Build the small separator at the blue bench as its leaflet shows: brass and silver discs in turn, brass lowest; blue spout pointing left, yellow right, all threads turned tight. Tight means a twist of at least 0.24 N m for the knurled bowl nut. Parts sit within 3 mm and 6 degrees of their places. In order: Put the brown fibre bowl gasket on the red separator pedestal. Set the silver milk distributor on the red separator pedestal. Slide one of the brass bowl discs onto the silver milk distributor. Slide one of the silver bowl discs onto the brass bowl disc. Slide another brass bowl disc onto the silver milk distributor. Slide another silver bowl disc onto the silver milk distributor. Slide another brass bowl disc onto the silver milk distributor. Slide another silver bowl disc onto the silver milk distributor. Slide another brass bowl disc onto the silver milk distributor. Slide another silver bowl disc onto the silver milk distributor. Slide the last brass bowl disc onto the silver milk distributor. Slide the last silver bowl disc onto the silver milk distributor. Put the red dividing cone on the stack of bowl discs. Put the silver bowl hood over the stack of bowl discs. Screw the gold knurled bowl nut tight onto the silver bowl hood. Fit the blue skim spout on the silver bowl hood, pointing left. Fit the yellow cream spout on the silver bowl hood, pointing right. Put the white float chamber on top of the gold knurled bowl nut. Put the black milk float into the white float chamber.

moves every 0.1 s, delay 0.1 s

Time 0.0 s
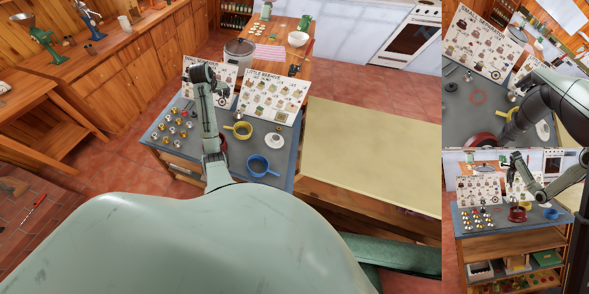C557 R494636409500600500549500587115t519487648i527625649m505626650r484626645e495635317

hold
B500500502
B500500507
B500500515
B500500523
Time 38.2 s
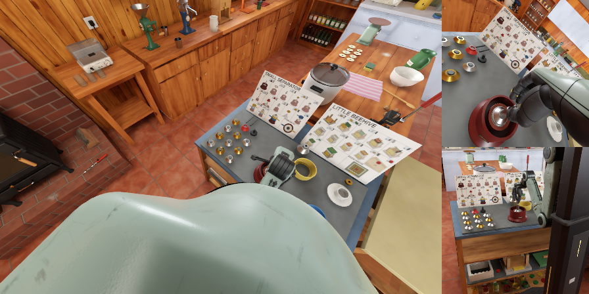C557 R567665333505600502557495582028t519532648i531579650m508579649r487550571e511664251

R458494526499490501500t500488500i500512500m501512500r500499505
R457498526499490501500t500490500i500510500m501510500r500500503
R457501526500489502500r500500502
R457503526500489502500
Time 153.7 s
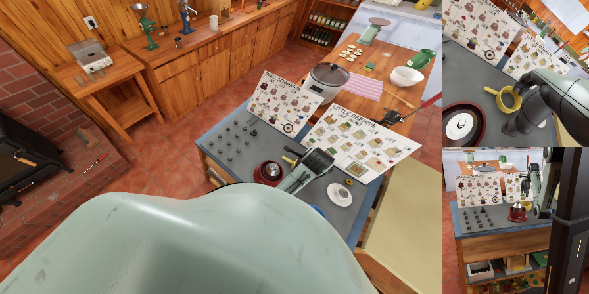C557 R604661329500600500579500562080t520506648i531606650m508606650r487548579e532659266

R554501495500512499500r500500501
R555502495500513499500
R554503495500513499500
R554504496500513499500
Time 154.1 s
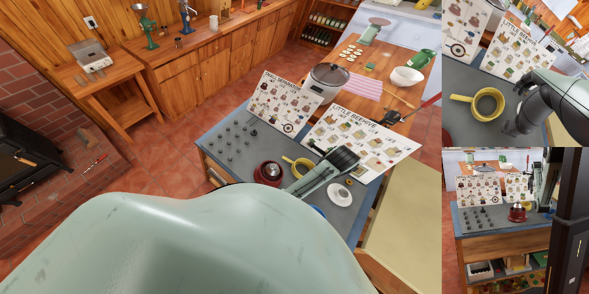C557 R628662327499600500589501545080t520506649i530606650m508606650r487548580e545654271

R554507496500513498500
R554509495500513498500
R552511495500512499500
R552514495500512498500
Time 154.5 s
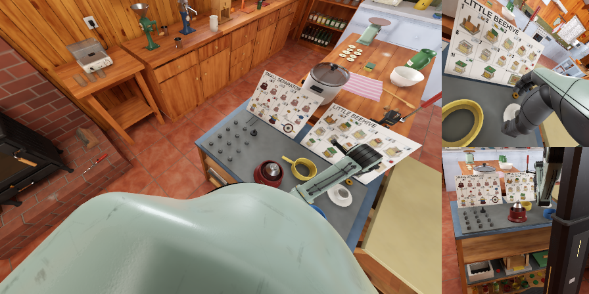C557 R652665325498600500596502528080t520506649i530606650m508606650r487548580e558647275

R551518496500512498500
R549522496500512498500
R542526497500510498500
R536529497501509498500
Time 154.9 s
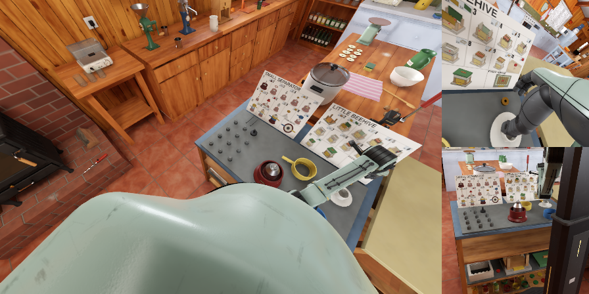C557 R671673323499600500599501512080t520506649i530606650m508606650r487548580e567640277

R530533498501507498500
R523538499500505498500
R516539499500504498500
R509535500
